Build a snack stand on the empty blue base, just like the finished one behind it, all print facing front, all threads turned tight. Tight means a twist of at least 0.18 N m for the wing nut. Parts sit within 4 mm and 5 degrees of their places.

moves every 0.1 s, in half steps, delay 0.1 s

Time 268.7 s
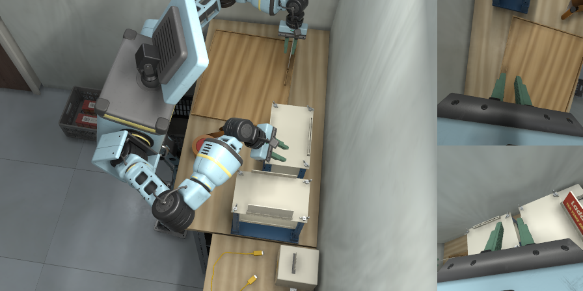C563 R546843420573569500482518403031e461816361 L563892565493594468402500519020e495849608

R464496493482454472540 L526560599
R467496494482454472540 L525564595
R470500491482454470540e436546454 L523570589
R473504490482454470540e433544457 L521574584
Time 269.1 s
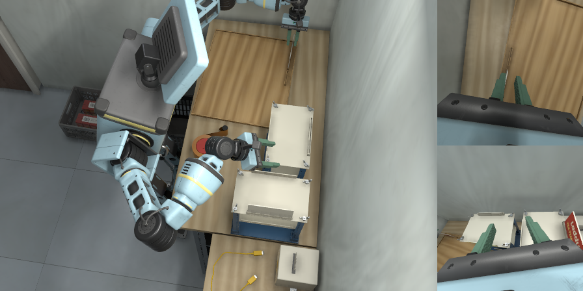C563 R538842419583552519520504402072e448825349 L568905586493594466402500520020e495854608

R477508489482452472531 L517568566
R479510488482452472500 L513554546
R477514487482456472500 L507530523
R472516486483460474500
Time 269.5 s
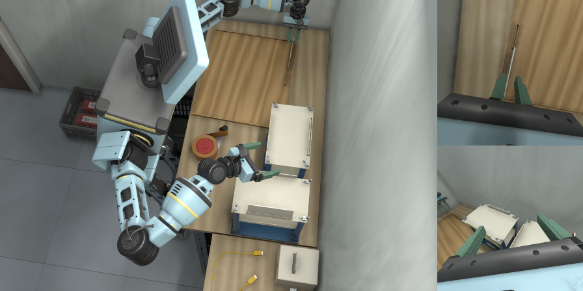C563 R533844416582538542551484415110e434835341 L571918599493594466402500520020e499859604

R469518489486462475500 L500500500500502500500
R470522493487466479500 L500500500
R471524495487468479500
R463530497487468479500
